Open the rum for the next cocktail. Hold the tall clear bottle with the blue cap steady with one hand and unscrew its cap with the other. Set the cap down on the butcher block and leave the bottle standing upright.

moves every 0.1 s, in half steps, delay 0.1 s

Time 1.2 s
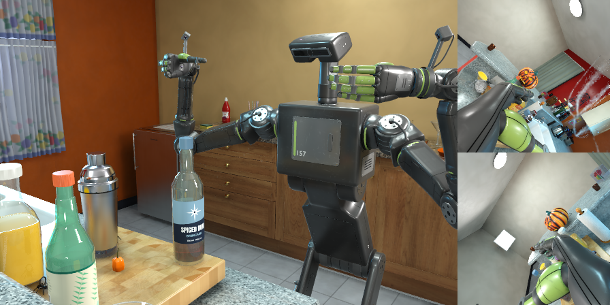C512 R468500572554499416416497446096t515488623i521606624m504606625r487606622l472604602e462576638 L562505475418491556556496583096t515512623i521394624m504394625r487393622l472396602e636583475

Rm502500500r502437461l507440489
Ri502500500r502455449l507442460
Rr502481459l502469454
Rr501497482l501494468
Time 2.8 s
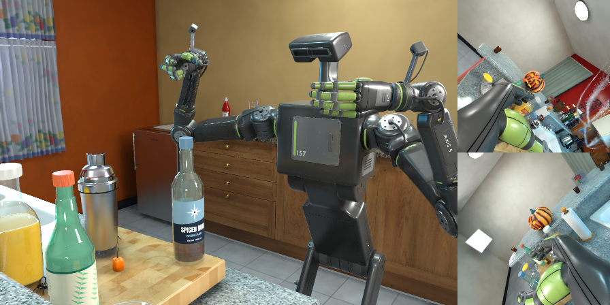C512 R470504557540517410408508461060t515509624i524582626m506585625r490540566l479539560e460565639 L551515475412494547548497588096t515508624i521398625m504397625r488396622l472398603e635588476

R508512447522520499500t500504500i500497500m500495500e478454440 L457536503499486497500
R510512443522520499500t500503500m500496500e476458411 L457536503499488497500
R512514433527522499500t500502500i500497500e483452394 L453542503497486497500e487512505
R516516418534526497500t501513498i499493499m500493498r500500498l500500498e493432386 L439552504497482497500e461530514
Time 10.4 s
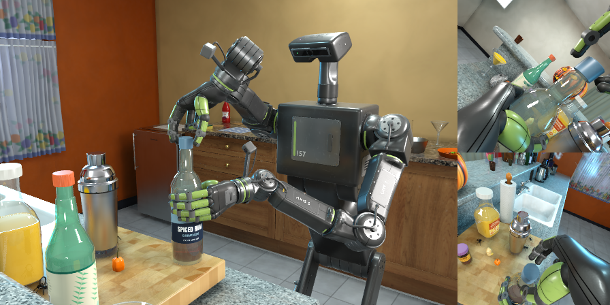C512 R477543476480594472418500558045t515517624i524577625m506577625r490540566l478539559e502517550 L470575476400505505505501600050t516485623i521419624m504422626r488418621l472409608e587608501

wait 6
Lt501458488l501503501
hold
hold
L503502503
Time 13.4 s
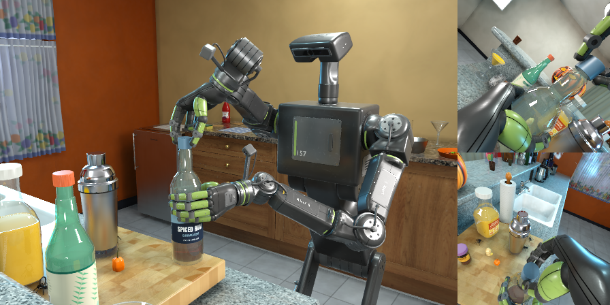C512 R477544477480594472418500558026t515525625i524567626m506567626r490540566l478539559e502517550 L470576476400504505506504600050t521485623i523419624m505422626r488419622l474410608e587609502

Rt503534487i498485495m500487494r500500497l501500497
Ri498484495m499486494
Rt503532487i497483494m499485494r500500497l501501497
R498498504t504535485i497480493m499483493r500500497l501501497
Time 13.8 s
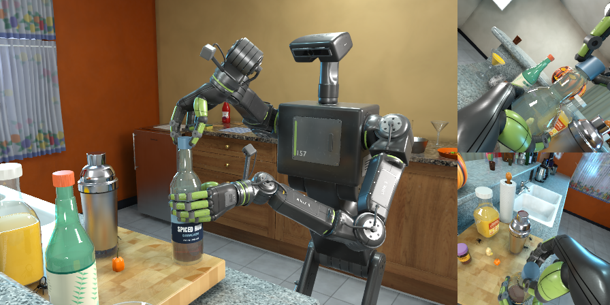C512 R477544477480594472418500558023t515528624i524566626m506566625r490540563l479539557e502517550 L470576476400504505506504600050t521485623i523419624m505422626r488419622l474410608e587609502

Rt504539482i497478492m500481492
R498498504500498500500t504540481r500500497l500500498
R498498504500494500500t505542479i497477491m499480491l500500498
R498498504500488500500r500501497l500500498
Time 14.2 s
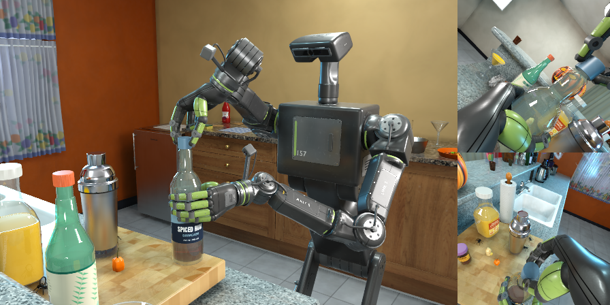C512 R477544477480594472418500557022t516528624i525565625m507566625r490540560l479540554e502517550 L470576476400504505506504600050t521485623i523419624m505422626r488419622l474410608e587609502

R497498503500482500500l500501498
R497498503500476500500r500501498 L503534499
R497498503498474499500
R497498503498472499500t503542479i494479492r499501499l500501499
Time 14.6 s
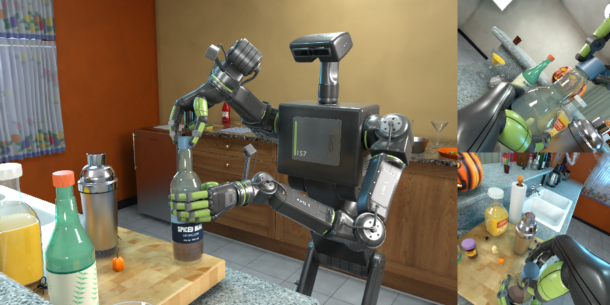C512 R477544477484594470412499547021t517528624i527564625m504565625r490541558l479541552e497516554 L470576476400504505505504600050t521485623i523419624m505422626r488419622l474410608e587609502

R497496503498472499500
R497496501500474500500
R497496501500478500500t500543478i496478491m502483492r500501499
R497496501498484499500
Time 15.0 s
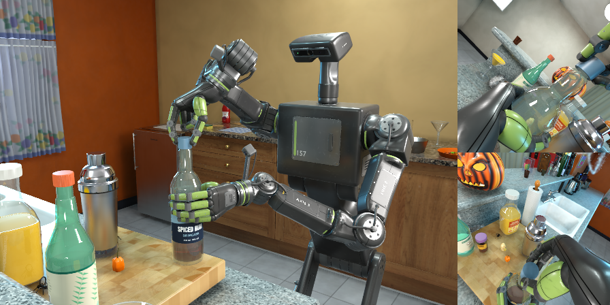C512 R477544477491594468404499527021t520528625i524565625m503563624r490542557l478542551e490514559 L470576476400504505505504600050t521485623i523419624m505422626r488419622l474410608e587609502

hold
R499496497498496499500
R501496498t497543478r500501500
hold
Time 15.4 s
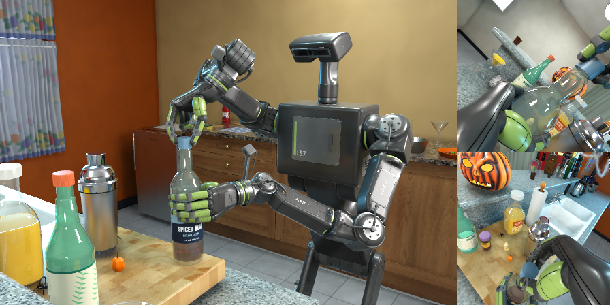C512 R476544477492594468402500522022t521527625i525564625m505563624r490542556l478542551e488514561 L470576476400505505505504600049t522485623i523419624m505422626r488419622l474410608e587609502

R501496498497496501500
R499496497497488501500t496543478
R498496499498480499500
R498496499498476499500
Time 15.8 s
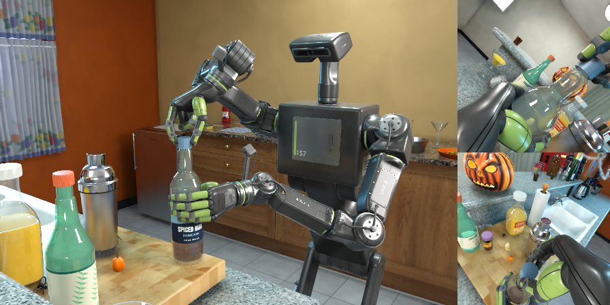C512 R476544477493594467402499519022t521527625i525565625m505563624r490543556l478542551e487514562 L470576476400505504505504600050t522485623i523419624m505422626r488419622l474410608e587609502

R498496499498476499500t494543478m500484493
R499496497498484499500
hold
hold
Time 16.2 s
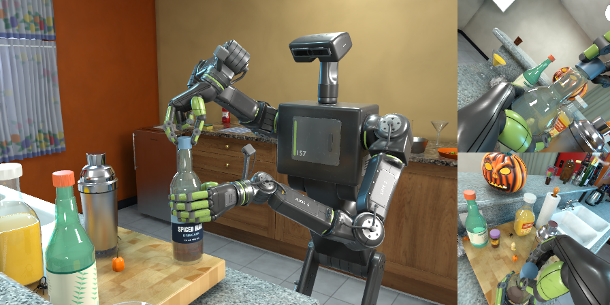C512 R476544478498594467400500505022t521527625i525565625m505563624r490543556l478542551e483515566 L470576476400505504504504600049t522485623i523419624m505422626r488419622l474410608e586609502

hold
R499496497498486499500t493543478
R499496497498478499500
R498496499498474499500
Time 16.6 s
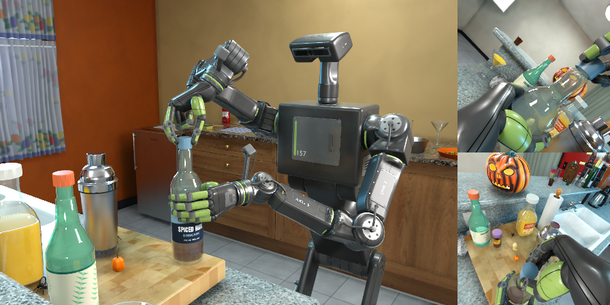C512 R476544477500594467400500500022t520527625i525565625m505563624r490543556l478542551e482515566 L470576476400505504504504600049t522485623i523419624m505422626r488419622l474410608e586609502

R498496499498474499500t493543478
R498496499498484499500
R497498501i495479492m500481491 L503534499
Rt506539481m500478490
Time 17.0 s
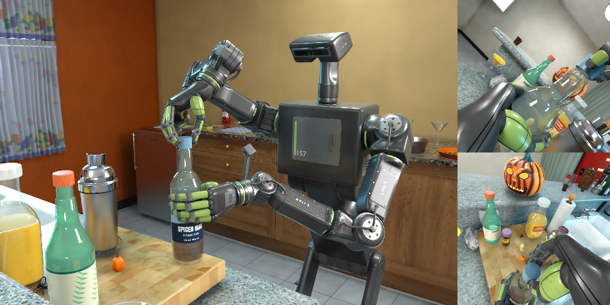C512 R477544477504594466401500487020t507530623i526564625m506567626r490543556l478542551e479516570 L470576476400504504504504600049t522485623i523419624m505422626r488419622l474410608e586609502

Rt512537483m500477489 L503534497
R496500505500498500500t515534485i496481492m499478490
R496500505500490500500t517530488i497484493m497481491
R496500505500482500500t518528490i497485494m497482492
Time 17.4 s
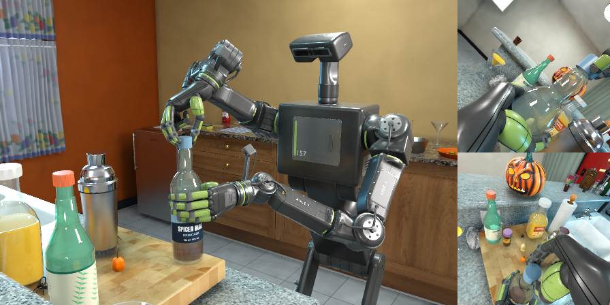C512 R477544476506594466401500484018t500532621i524563625m508567626r490543556l478542551e479516570 L470576476400504505505504600049t522485623i523419624m505422626r488419622l475409608e587610502

R493500506499480502500t518527491i497485494
R494498504499480502500t516526491i496485494m499484493
R497498503500488500500m499486494
Rt511528490i497485495m499488495
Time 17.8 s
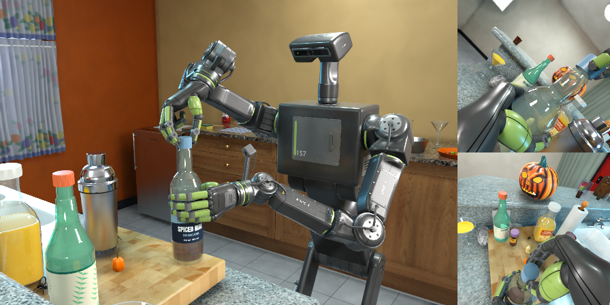C512 R476544477510594467405500470022t510528624i524565625m507565625r490543556l478542551e475517573 L470576476400504505505504600049t522485623i523419624m505422626r488419622l475410608e587609502

Rt509528490
Rt508528490i498485495m499489496
R498498499500498500500t508527491m500490496 L503534499
R498498499500488500500t507519494i497489496m500494497r500500499
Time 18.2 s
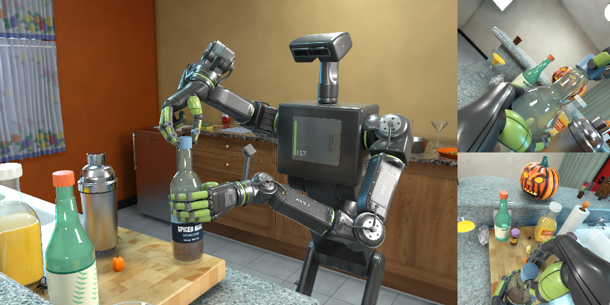C512 R476544477510594468405500469022t512528624i524565625m506565625r490543556l478542551e475517574 L470576476400504505505504600049t522485623i523419624m505422626r488419622l475409608e587609502

R498498499500474500500t508521493i498488496m500493497
R496498498500458500500t507523493
R497496497498446499500t506520494i499489497m500495498
R498496495498442499500t504522493i498488496m500494498
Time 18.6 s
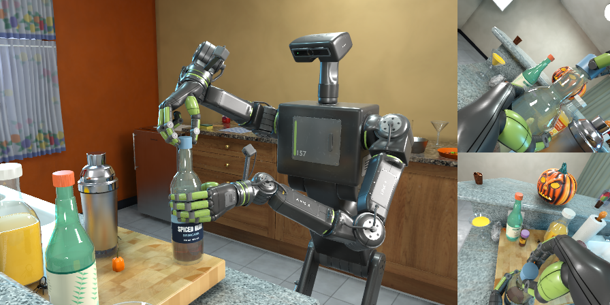C512 R476544477516594471413500452023t516527624i523566625m506564624r490543556l478542551e472520577 L470576476400504505505504600049t522485623i523419624m505422626r488419622l475409608e587609502

R498496495500442500500t503523493
R500496496499440502500t503525492i498487496m500493498
R500496496497442501500
R500496496498454499500
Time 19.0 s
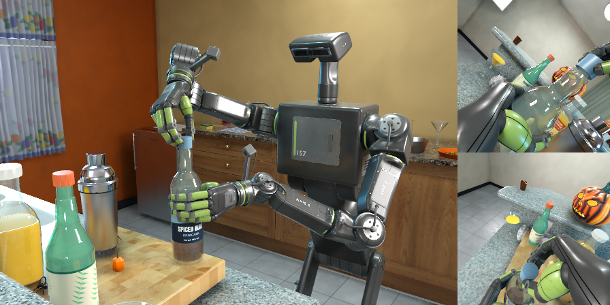C512 R476544477527594481442500418023t516526625i523566625m506564624r490543556l478542551e468526578 L470576476400504505505504600049t522485623i523419624m505422626r488419622l475409608e587609502

R502496496500466500500
R501498498500482500500
R503498499500494500500
hold
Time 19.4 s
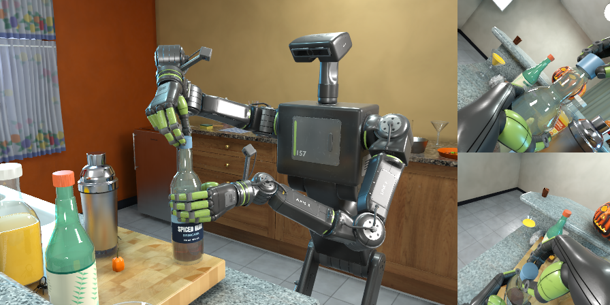C512 R476544477532594488466500406023t516526625i523566625m507564625r490543556l478542551e468529576 L470576476400504505505504600049t522485623i523419624m505422626r488419622l475409608e587609502

hold
Rt502519494i498490497m500495498
Rt501507498i499497499m500498499
Rt500499500i500501500m500501500
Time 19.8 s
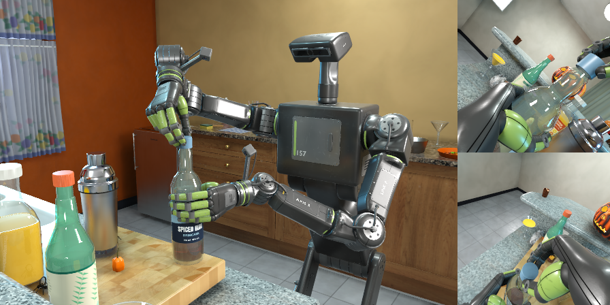C512 R476544477532594488466499406024t516526625i523566625m507564625r490543556l478542551e468529576 L470576476400504505505504600049t522485623i523419624m505423626r488419622l475409608e587609502

Rt500497500i500503500m500503500
Rt500495500i500505500m500506500
R500498500t500491499i500511500m500512500r500498504l500499504
Rt500493499i500507500m500509500r500499504l500499503
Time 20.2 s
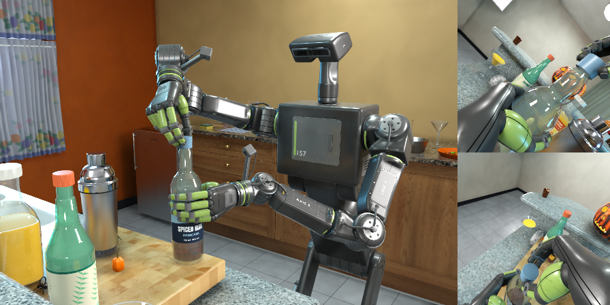C512 R476544477532594488466499406030t516523625i523569625m507567625r490543556l478542551e468529576 L470576476400504505505504600049t522485623i523419624m505423626r488419622l475409608e587609502

Rt500497500r500498507l501498506
Rl500500503
Rr500500504l500500503
R502500501500504500500r500500502l500500502
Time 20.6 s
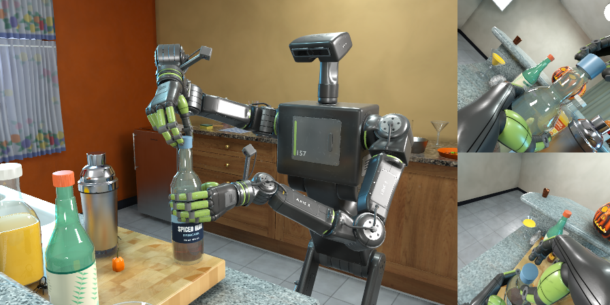C512 R476544477532594488466500406044t516517624i523576625m507576625r490540563l478540556e468529576 L470576476400504505505504600049t522485623i523419624m505423626r488419622l475409608e587609502

R502500501500518500500r500500502
R502498501500534500500r500500502
R503498503503556499500m500500501r500500502l500500501
R505500504503572499500
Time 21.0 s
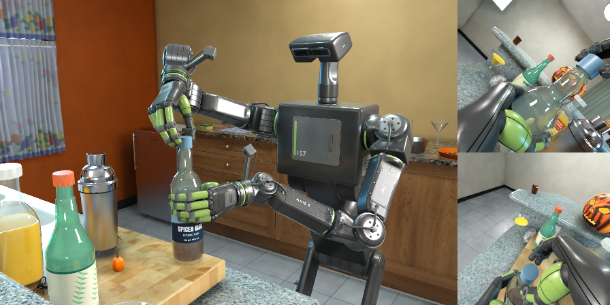C512 R476544477529594482449500414043t516517624i523576625m507576625r490541565l478540558e467528578 L470577476400504505505504600049t522485623i523419624m505423626r488419622l475409608e587609502

R505500502500578500500t499501500
R505498502500580500500l501499501
R506498501501580498500
R507500499501580498500
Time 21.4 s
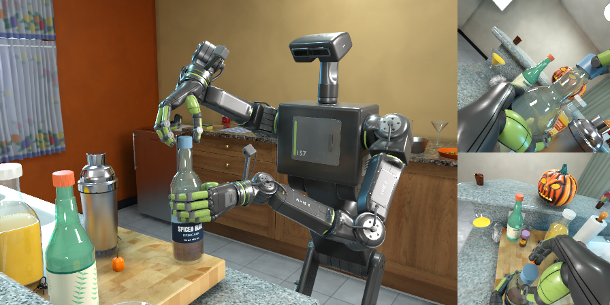C512 R476544477514594469409500458043t515518624i523576625m507576626r490541566l479539559e472520577 L470576476400504505505504600049t522485623i523419624m505423626r488419622l475409608e587609502

R507500499500580500500
R507500499500580500500
R507500499501580498500
R507500499503578499500
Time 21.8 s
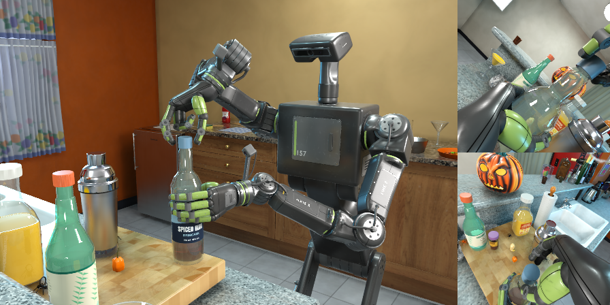C512 R476544477494594466402500518043t515518624i523576625m507576626r490541566l479539560e484515564 L470576476400504505505504600049t522485623i523419624m505423626r488419622l475409608e587609502

R505500498503562499500
R504502500500544500500
R501500503500524500500
hold
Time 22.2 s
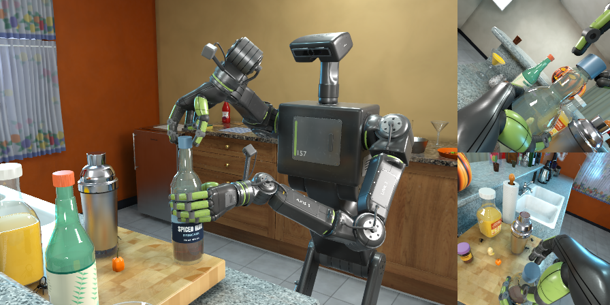C512 R477544477480594472418500557043t515518624i523576625m507576626r490541566l479539560e501517551 L470576476400504505505504600049t522485623i523419624m505423626r488419622l475409608e587609502

R497500501
hold
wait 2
R498500499
R497500497
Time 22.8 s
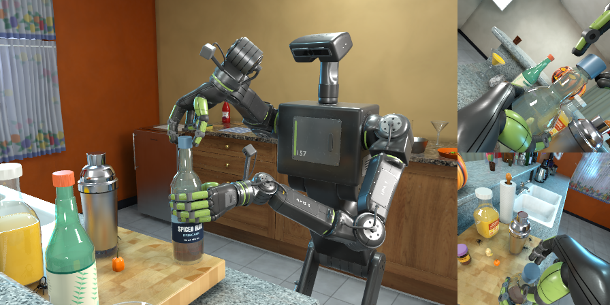C512 R477544477480594472418500557043t515518624i523576625m507576626r490541566l479539560e502517550 L470577476400504505505504600049t522485623i523419624m505423626r488419622l475409608e587609502

hold
hold
hold
R501498503t500505500i501496500m500494500
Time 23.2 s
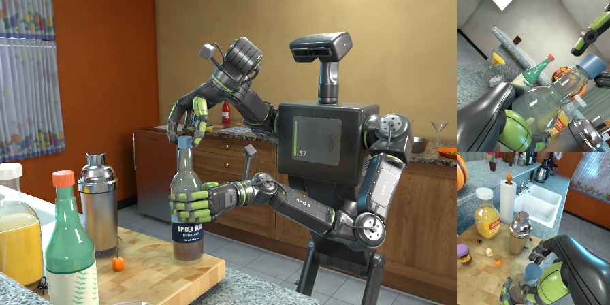C512 R476544476480594472418500557043t515518624i523576625m507576626r490541566l479539560e503517549 L470577476400504505505504600049t522485623i523419624m505423626r488419622l475409608e587609502

R502498505
Rt500505500i500496500m500494499
Rt500504500i500496500m500494499
Rt500504500i500496500m500494500
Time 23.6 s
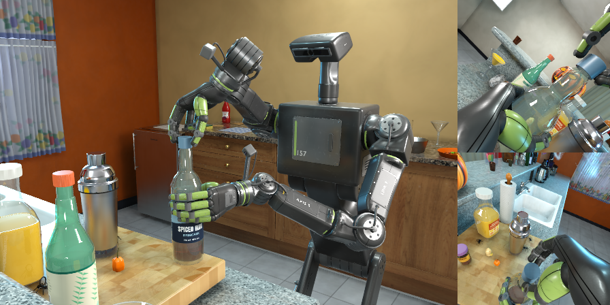C512 R477544477480594472418500557033t515523624i524572625m507570626r490541566l479539560e502517550 L470577476400504505505504600049t522485623i523419624m505423626r488419622l475409608e587609502

Rt500504500i500496500
Rt500505500i500496500m500501500
Rt500500499i500496500
Ri500496500
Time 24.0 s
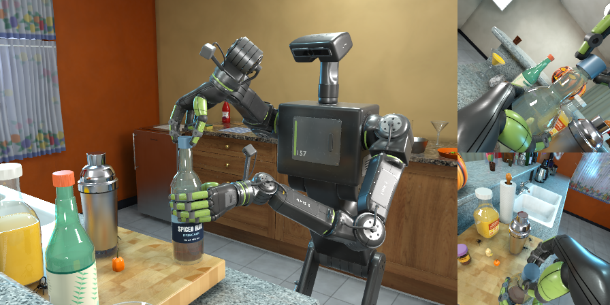C512 R477544477480594472418500557027t515525625i524567625m507567626r490541566l479539560e502517550 L470577476400504505505504600049t522485623i523419624m505423626r488419622l475409608e587609502

R498500499500498500500t500504499i499500500m500497499
R497500501500486500500t501510499i499498499m500495499r500500498l500500498
R497500501500470500500t501509499r500500497
R497498503500452500500t501509498i500497499l501500497
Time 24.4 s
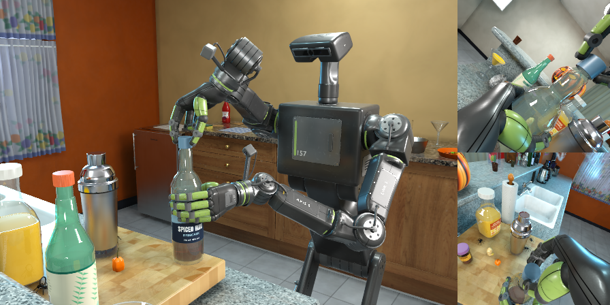C512 R477544477481594471416500554026t515526624i523567625m507567625r490541566l479539559e500516551 L470577476400504505506504600049t522485623i523419624m505423626r488419622l475409608e587609502

R494498504498438499500t500509498i500496499m500495499r500500497
R495498502498432499500t500510497m499494498r500500497l501501497
R493498501499432502500t500512497i499495499
R494498499499432502500r500500497l500500498
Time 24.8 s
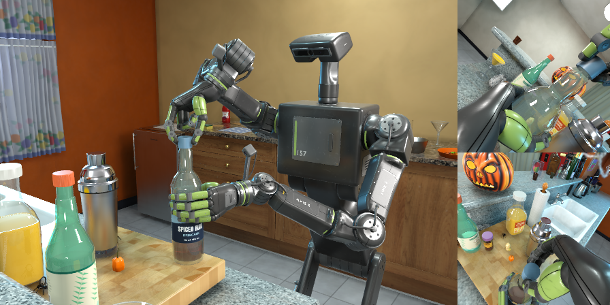C512 R477544477493594466402500520025t516527624i524566625m507567625r490540563l479539557e485514563 L470577476400504505505504600049t522485623i523419624m505423626r488419622l475409608e587609502

R494498499500432500500l500500498
R494498499500432500500r499500497l500500498
R492498499498432499500
R493498497498432499500t499512497r500501498l500501498
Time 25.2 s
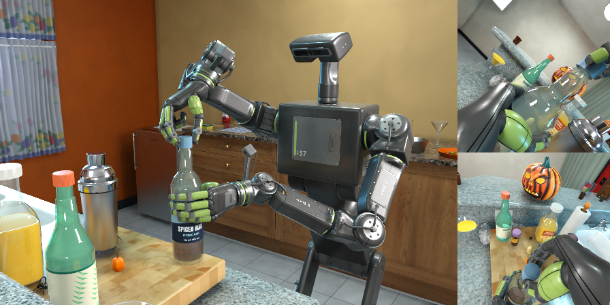C512 R477544477511594468405500468024t516527624i523566625m506566625r491540560l479539554e474518574 L470577476400504505505504600049t522485623i523419624m505423626r488419622l475409608e587609502

R493498497500432500500
R493498497499432502500
R493498495497434501500r499501499l500501499
R495498498498446499500
